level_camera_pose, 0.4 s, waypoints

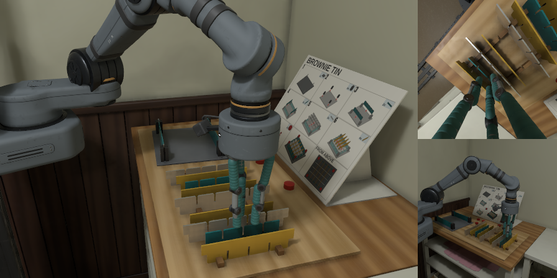R 65 392 530, -1 100 0, -26 0 97, 25. Base. Camera 470, 0 41 91, 100 0 0
R516598383499600500474500597025 B500500500

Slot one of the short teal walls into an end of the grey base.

R516605383
